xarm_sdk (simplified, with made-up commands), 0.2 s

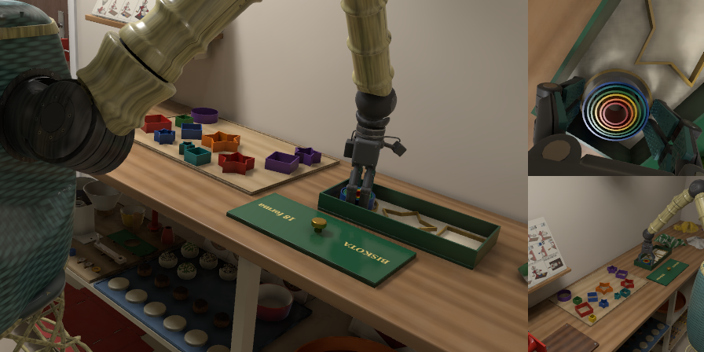R 621 -529 31, 0 0 -100, -98 -21 0, 91. Base. Camera -545 -835 533, 84 40 -37, 46 -88 9
arm.set_servo_cartesian([620.9, -529.4, 30.8, -179.9, 0.3, -78.0])
arm.set_gripper_position(694)
base.move(0.0, 0.0, 0.0)

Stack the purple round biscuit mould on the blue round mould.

arm.set_servo_cartesian([620.7, -529.6, 37.9, -179.9, 0.3, -78.0])
base.move(0.2, 0.0, 0.0)
